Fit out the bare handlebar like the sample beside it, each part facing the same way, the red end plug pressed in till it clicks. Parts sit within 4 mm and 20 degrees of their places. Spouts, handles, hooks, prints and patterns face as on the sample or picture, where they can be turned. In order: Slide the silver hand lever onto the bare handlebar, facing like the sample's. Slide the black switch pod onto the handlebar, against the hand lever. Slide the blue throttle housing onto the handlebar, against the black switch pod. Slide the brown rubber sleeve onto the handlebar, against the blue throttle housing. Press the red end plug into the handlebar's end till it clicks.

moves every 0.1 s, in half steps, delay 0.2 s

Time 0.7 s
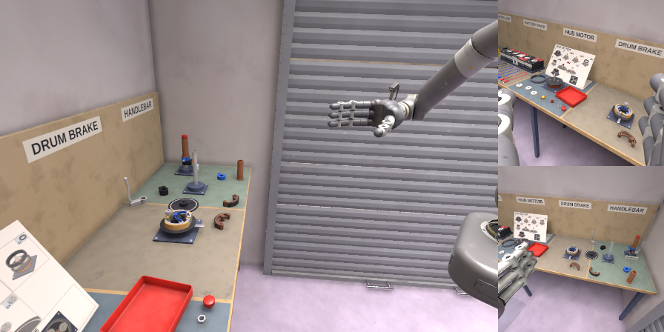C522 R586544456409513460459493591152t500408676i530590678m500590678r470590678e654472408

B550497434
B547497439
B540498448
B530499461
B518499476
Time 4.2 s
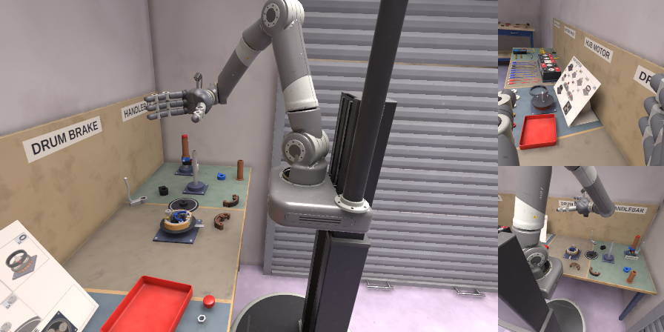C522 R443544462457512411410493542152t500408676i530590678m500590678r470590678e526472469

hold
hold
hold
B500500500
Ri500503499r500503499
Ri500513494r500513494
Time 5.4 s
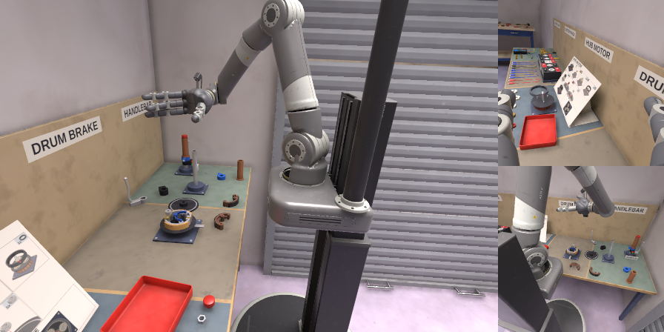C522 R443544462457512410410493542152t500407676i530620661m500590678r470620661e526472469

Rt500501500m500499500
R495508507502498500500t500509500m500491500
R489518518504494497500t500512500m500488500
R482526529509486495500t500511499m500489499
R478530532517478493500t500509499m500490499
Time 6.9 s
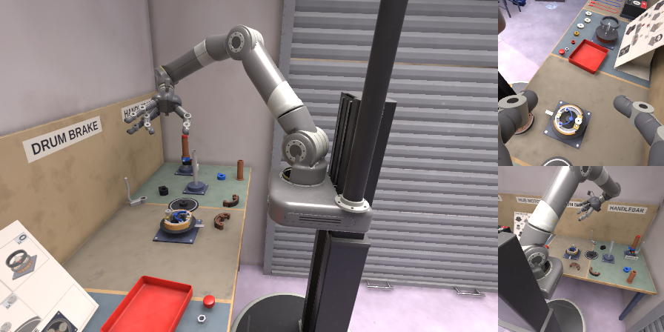C522 R430565482525565428407495463087t500437676i530625657m500547678r470625657e495494487

R478536532532450523500t500510500m500495500
R478536532530450526500t500510500m500496500
R480536531528452526500t500511500
R482536529525454529500t500512500
R482532529518458528500t500501500m500498500
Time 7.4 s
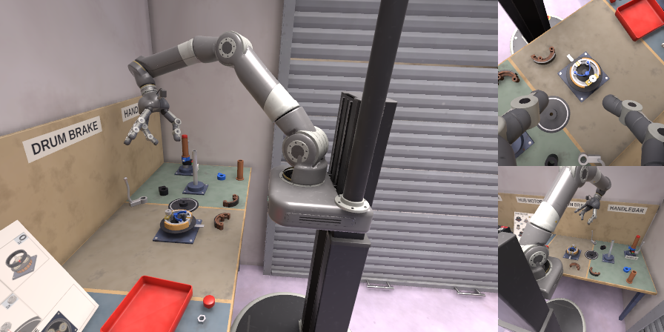C522 R423576492535588467435497424062t500451676i530625657m500536678r470625657e490495481

R484530529514466524500t500506499i500497503m500489498r500497503
R484530529509476517500t500505500i500500501m500501500r500500501
R488528526506486511500t500507499i500499501m500495499r500499501
R491520518t500503500i500501499m500505501r500501499
R497508505500498502500
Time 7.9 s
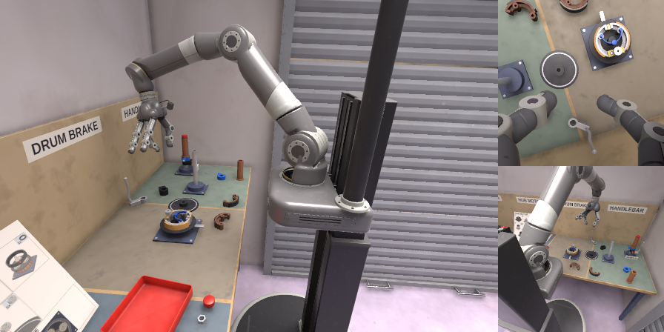C522 R418585501523597489463498407047t500460676i530624658m500531677r470624658e493492480

hold
hold
R498502500
R489514506500496502500
R477528510503492504500
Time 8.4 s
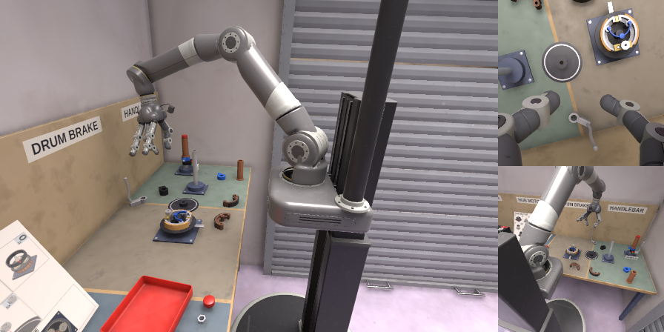C522 R417587502521597490465498406049t500462676i530623659m500534678r470623659e492493481

R468538513503482510500
R464546516504470514500
R459554520505460519500
R451564524504452524500
R447570524502448526500
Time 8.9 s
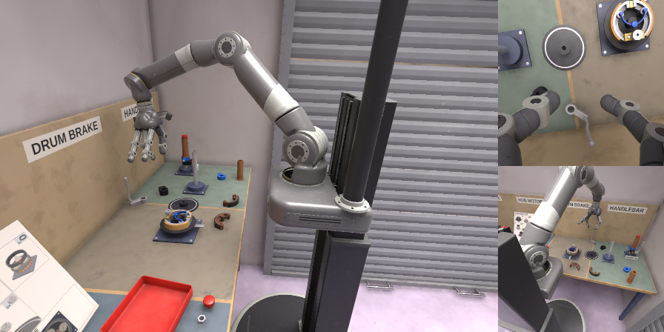C522 R409597506515599495483498402049t500462676i530623659m500534678r470623659e488498484

R447574526500446528500
R451574526496446529500
R455572525494450525500
R457568525495460521500
R461564520496472517500
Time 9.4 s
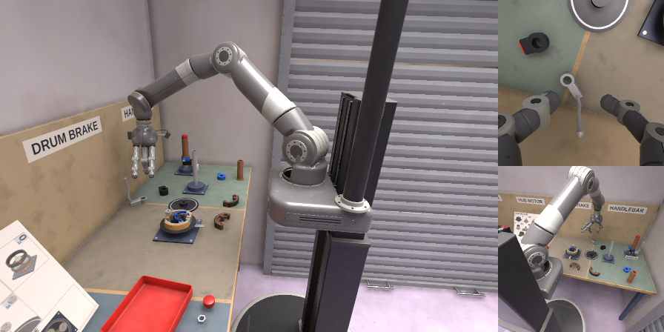C522 R394617512493600496532499405049t500462676i530623659m500534678r470623659e486508495

R470552515498484510500
R479538511
R491520505
R498506502500500502500
hold
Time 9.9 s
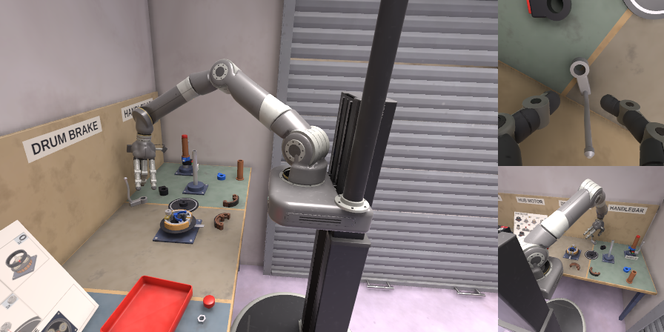C522 R386631517485599492549500413049t500462676i530623659m500534678r470623659e482519501

R500498500
hold
hold
R500518500
R500540498
R500564498
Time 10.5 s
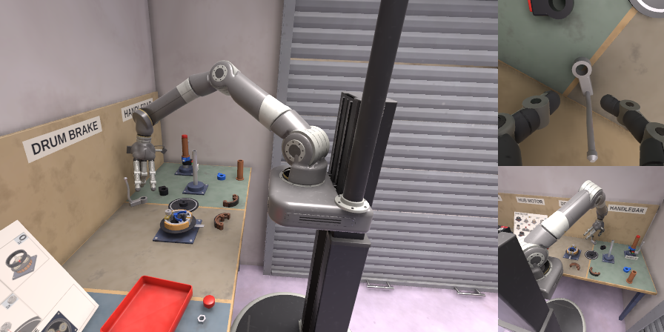C522 R386631517485598492549500413049t500462676i530623659m500534678r470623659e482520502

R500576498
R502568498
R502552500
R500536500
R500526500
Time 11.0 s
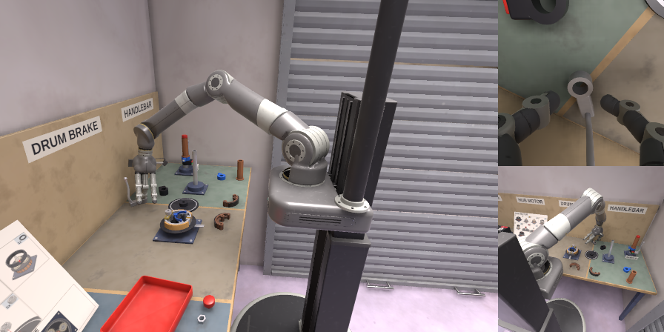C522 R386649516485599492549500413049t500462676i530623659m500534678r470623659e478529503

R500514500
hold
hold
R500500500t500504500m500496500
Rt500512500m500488500
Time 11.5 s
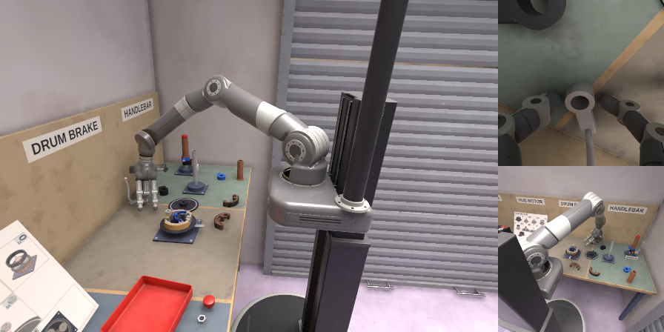C522 R386654516485598492549500413048t500462676i530623659m500534678r470623659e477532504

Rt500512500m500488500
Rt500508500m500498500
Rt500504499i500501499m500493498r500501499
Rt500510496i500498502m500481493r500498502
Rt500516494i500494505m500470488r500494505
Rt500517493i500492507r500492507
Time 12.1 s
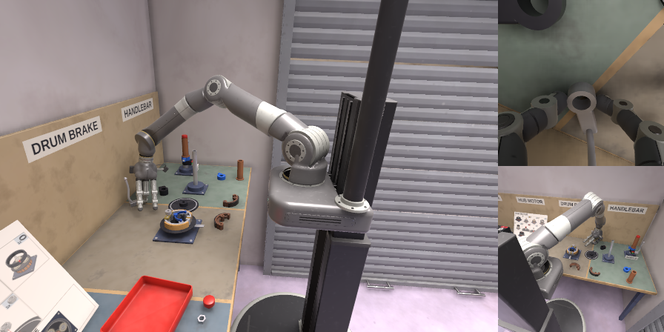C522 R386654516485598492549500413030t500472676i530622659m500525678r470622659e477532504

Rt500519493i500491506m500471488r500491506
Ri500493505r500493505
Rt500518494i500493504r500493504
Ri500492505r500492505
hold
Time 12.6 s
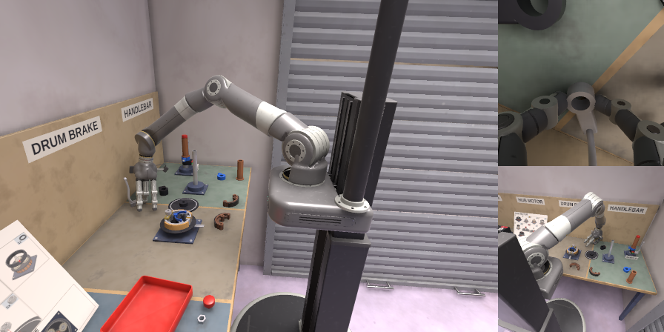C522 R386654516485598492549500413027t500473675i530610668m500524678r470610668e477532504

Ri500493504r500493504
hold
R500496500
R506482499i500497501r500497501
R512460500
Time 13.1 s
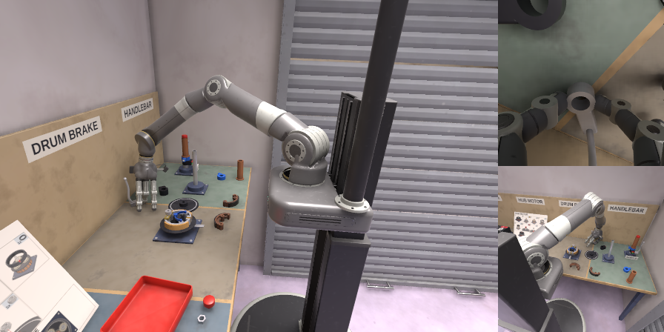C522 R386654516485598492549500413027t500473675i530600674m500524678r470600674e477531504

R520430499500502500500i500497501r500497501
R526410498500504500500i500497501r500497501
R531404501498520500500
R533410505498540498500
R531424507500552498500
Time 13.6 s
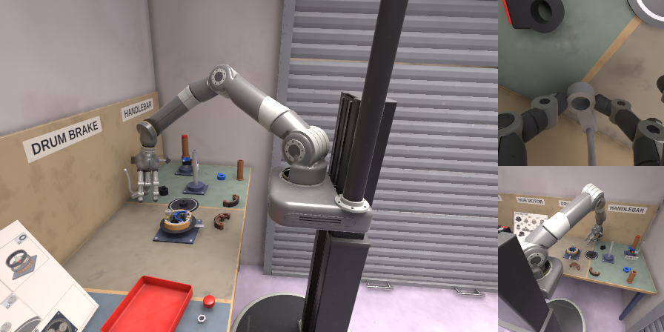C522 R391637516484598493546501411027t500473675i530596676m500524678r470596676e485515502

R528436508500558498500
R528442510500560498500
R530446514500562500500
R533448517500562500500
R534450521500560498500
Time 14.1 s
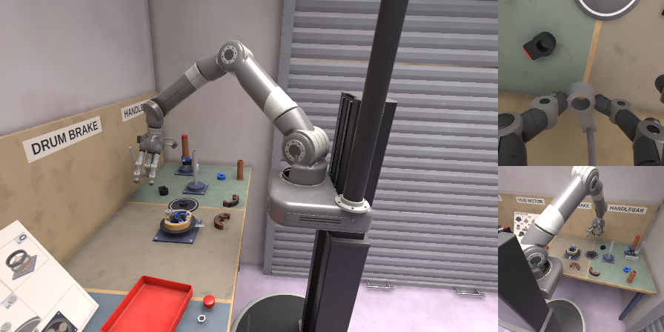C522 R399618519482598501495500400027t500473675i530595676m500524678r470595676e493498491

R534452527500560498500
R535456529500562500500
R537458531500562500500
R539462532500562498500
R540466536500560498500
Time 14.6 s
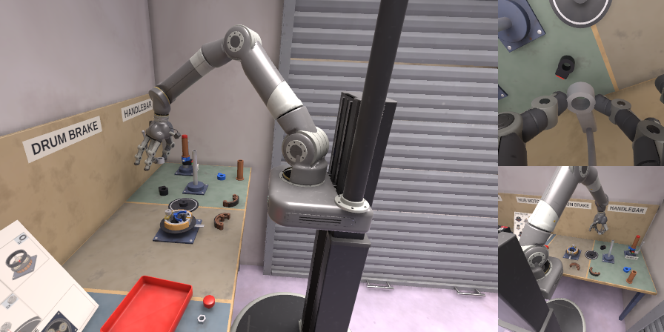C522 R409605526486598511439500421027t500473675i530595676m500524678r470595676e498489482

R541470540500560498500
R540470538500560500500
R540470538500562500500
R541472540500562498500
R541476542502560498500
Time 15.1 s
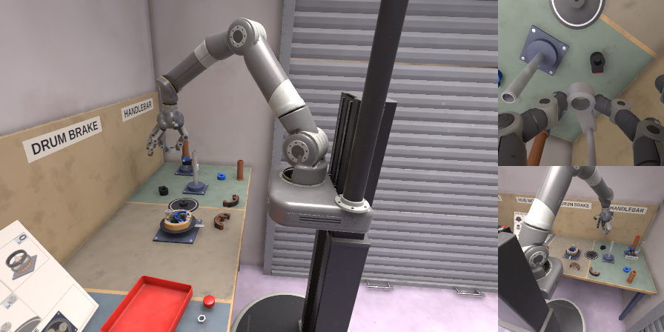C522 R420596536494599516405499468027t500473675i530595676m500524678r470595676e500486478

R543482542502558500500
R547488541500554500500
R553500545500542500500
R558514548500528498500
R550518537500516498500
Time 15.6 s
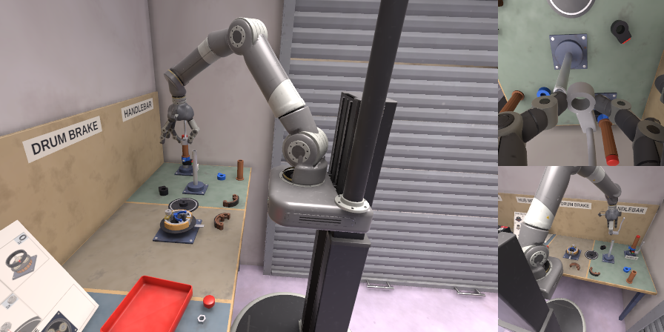C522 R433591548504599516403500523027t500473675i530595676m500524678r470595676e501486479

R534518523
R516510510
R505502503
hold
hold
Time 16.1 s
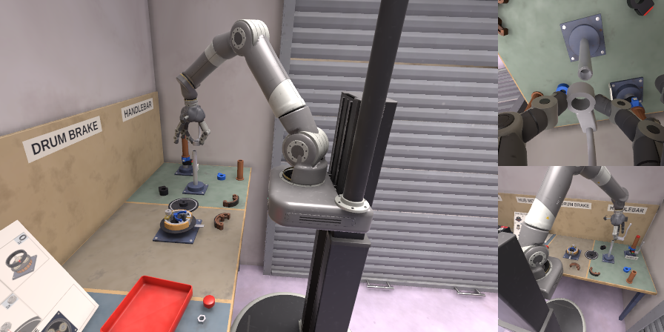C522 R442595555506599516406501533027t500473675i530595676m500524678r470595676e502486481

R492506487504504499500
R485512478508508501500
R485520480508506501500
R492524487506506499500
R497522496504504499500
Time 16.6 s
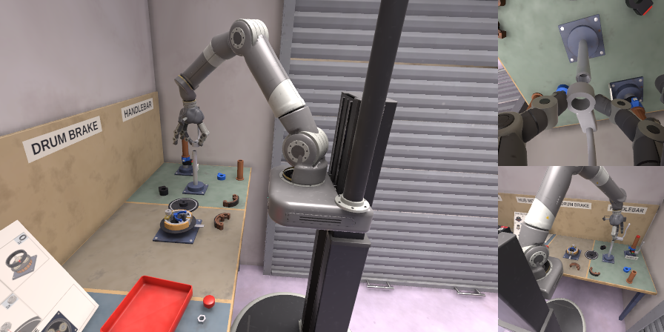C522 R440597552506598519407499536027t500473675i530595676m500524678r470595676e500486478

R500518498
R502510498
R502504498
R500500502
hold
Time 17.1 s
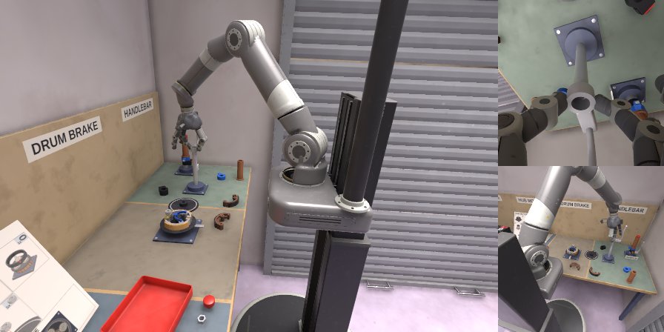C522 R440602552507597521408499538027t500473675i530595676m500524678r470595676e499487478

R498502502
R496502501
R497500496
hold
R500500498
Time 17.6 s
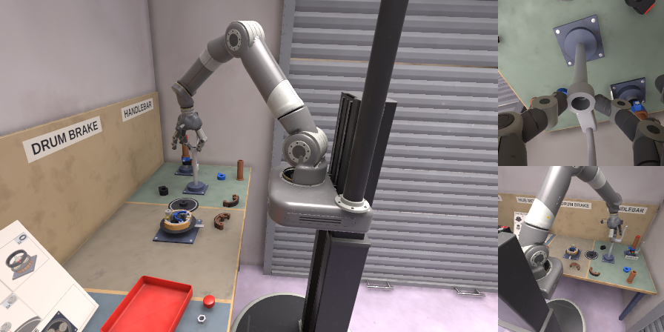C522 R439602552507598521408499538027t500473675i530595676m500523678r470595676e498487478

R502504500
hold
hold
hold
R500510500t500516495i500499500m500475491r500499500
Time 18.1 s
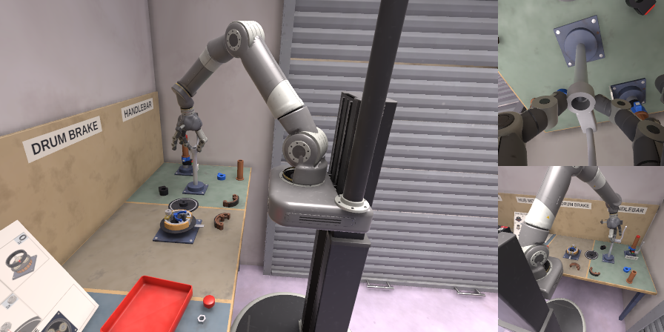C522 R440603552507598521408499538027t500473675i530595676m500523678r470595676e498487478

R500522500t500514496m500478492
R500532498506500497500t500512496m500480493
R500540498511500494500t500511496m500481493
R499550494521500491500t500511497m500482494
R497556494532498487500t500510497m500483494
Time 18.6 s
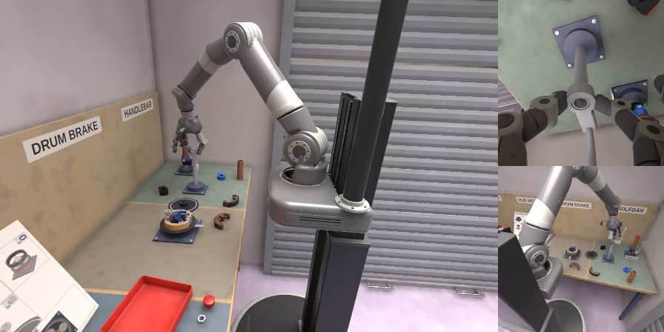C522 R439608552509597524408499538028t500473675i530594676m500524678r470594676e495490478

R497562492538498484500m500484494
R497562492538498484500m500484495
R497564494528498488500
R499568496519498493500t500509497m500485495
R500570498
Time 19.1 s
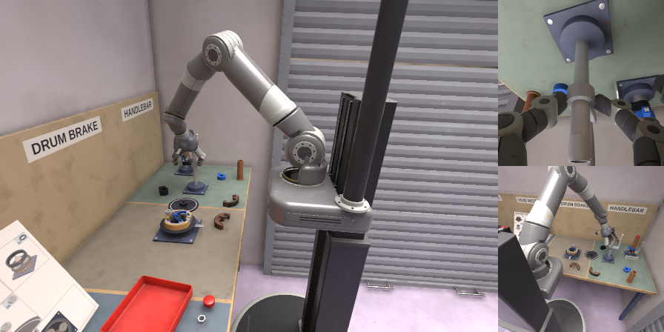C522 R439624551520584550407500537028t500473675i530594676m500524678r470594676e477502464

R500568500
R500560500
R500550500
R500536500
R500524500
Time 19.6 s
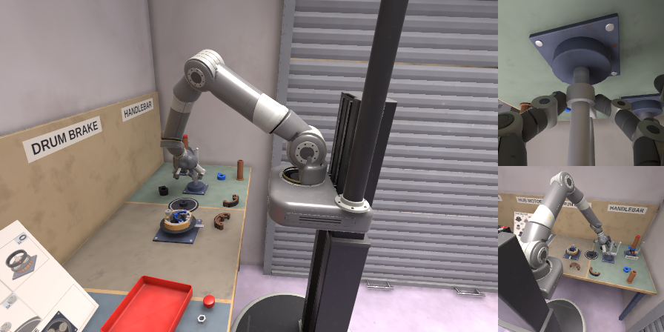C522 R439642551521581555407500537028t500473675i530594676m500524678r470594676e467514462

R500512500
hold
hold
R500498500t500507498m500489496
Rt500502499m500496499
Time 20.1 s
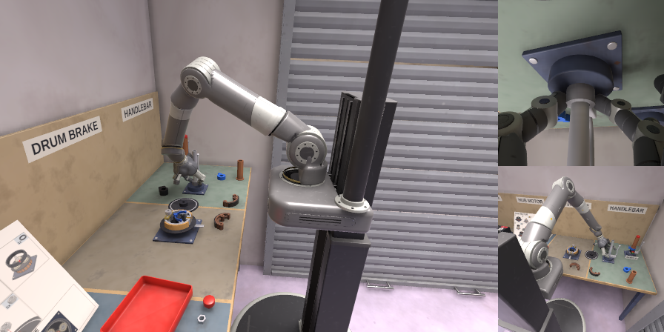C522 R439647551521581555407499536028t500472675i530594676m500524678r470594676e466517463

R500498500t500499500m500501500
Rt500498500m500502500
Rt500497500m500503500
R500498498t500496500m500504500
R497488490t500489500i500514493m500512500r500514493
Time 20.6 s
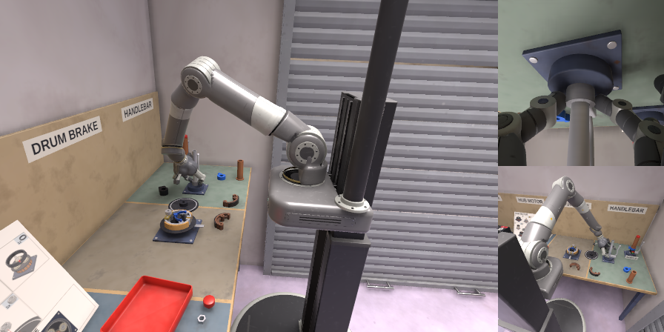C522 R439647551521581555407499536032t500470676i530594676m500526678r470594676e466516463

R495476483t500491500i500520489r500520489
R492462473
R487452466i500514490r500514490
R483440456496492501500i500511492r500511492
R482434448492482501500i500509494r500509494
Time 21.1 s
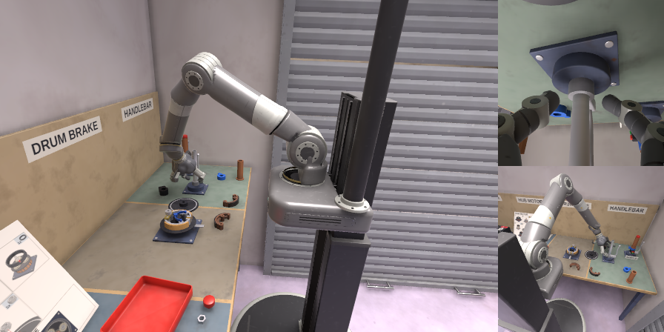C522 R437640546520581555407499536054t500461676i530612666m500538678r470612666e469510458

R481436454488466502500i500506495r500506495
R480444465482454503500
R472450478480448501500i500502498r500502498
R462454492480446499500
R455464507479448497500
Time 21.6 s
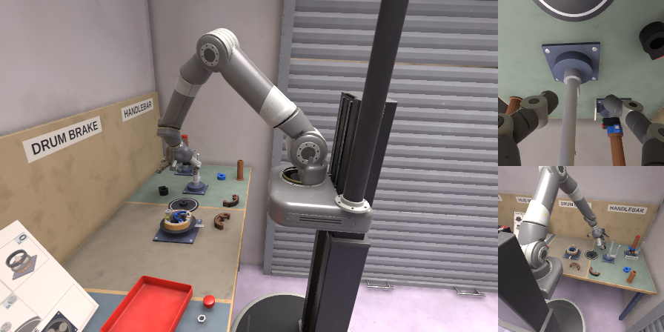C522 R432624534503587549400500507055t500460676i530624658m500538678r470623658e486492459

R450474520479450497500
R446488528479448495500
R442502529479446493500
R444520521480448491500
R449534512482452491500
